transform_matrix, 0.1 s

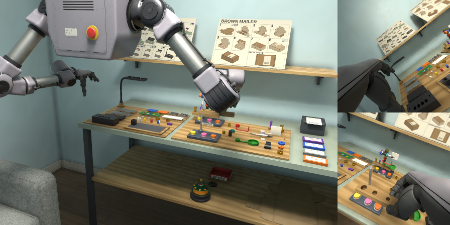R 437 -382 967, 0 29 -96, 100 1 0, 21, tips 15 28 124, 22 64 126, 5 64 125, -12 42 56, -28 39 51. L 339 310 1030, 50 0 -86, -86 0 -50, 96, tips 15 12 123, 26 -105 124, 5 -106 125, -16 -106 122, -40 -102 103. Base. Camera -890 -669 1377, 88 37 -30, 40 -92 2
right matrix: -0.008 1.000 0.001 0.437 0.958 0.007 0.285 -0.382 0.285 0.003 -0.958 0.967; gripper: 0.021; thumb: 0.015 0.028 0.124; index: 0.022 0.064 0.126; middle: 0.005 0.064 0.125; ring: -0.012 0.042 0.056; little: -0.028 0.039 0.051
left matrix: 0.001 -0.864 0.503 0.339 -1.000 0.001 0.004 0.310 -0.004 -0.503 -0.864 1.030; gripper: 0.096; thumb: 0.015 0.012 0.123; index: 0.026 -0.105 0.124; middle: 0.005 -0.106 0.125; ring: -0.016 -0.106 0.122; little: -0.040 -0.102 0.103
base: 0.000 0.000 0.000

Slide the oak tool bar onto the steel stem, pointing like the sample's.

right matrix: -0.013 1.000 -0.002 0.454 0.958 0.013 0.288 -0.338 0.288 0.002 -0.958 0.993; gripper: 0.006; thumb: 0.017 0.046 0.119; index: 0.021 0.054 0.123; middle: 0.005 0.057 0.123; little: -0.027 0.039 0.052
left matrix: 0.000 -0.864 0.503 0.339 -1.000 0.002 0.003 0.310 -0.003 -0.503 -0.864 1.030
